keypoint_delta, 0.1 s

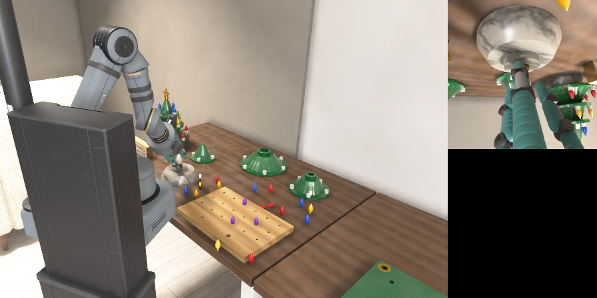R -163 575 1181, 19 75 63, -88 42 -23, 39. Base. Camera 664, 1 41 91, 100 -1 0

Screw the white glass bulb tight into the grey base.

R500494501499501499501503497 B500500500
